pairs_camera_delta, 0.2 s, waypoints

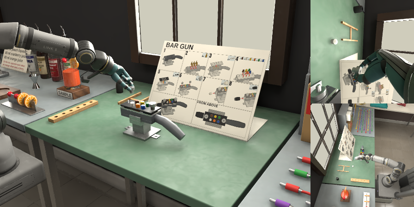R -92 -60 1167, 65 75 13, 26 -37 89, 11, tips 13 23 104, 13 55 105, 6 37 53. Base. Camera 1284, -5 -93 -37

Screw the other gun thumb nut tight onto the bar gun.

position x=-5 y=+12 z=-62 rotation rx=-0.1 ry=+3.3 rz=+1.2 grip=-11 thumb thumb_x=+1 thumb_y=+8 thumb_z=-2 index index_x=+1 index_y=-8 index_z=-2 middle middle_x=+0 middle_y=+0 middle_z=+0 | base forward=+0 left=+0 turn_left=+0.0
